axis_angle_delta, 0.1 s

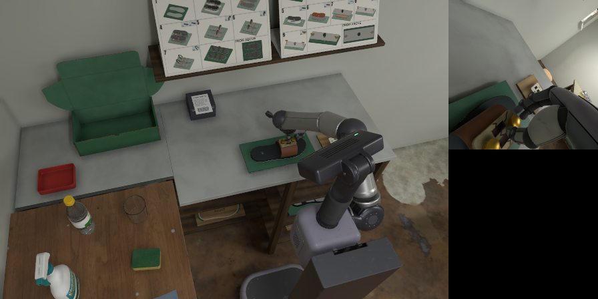R 491 -94 96, 1 1 -100, 21 -98 -1, 21, tips 12 22 105, 20 56 106, 5 56 105, -8 34 55. Base. Camera -339 448 1274, 57 -17 -80, -26 -97 2

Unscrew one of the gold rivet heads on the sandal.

position: 0.0 0.2 -0.2; rotation: -0.01 0.01 -1.00 31.0; thumb: 0.0 0.0 0.0; index: 0.0 0.0 0.0; middle: 0.0 0.0 0.0; ring: 0.0 0.0 0.0
base: 0.0 0.0 0.0
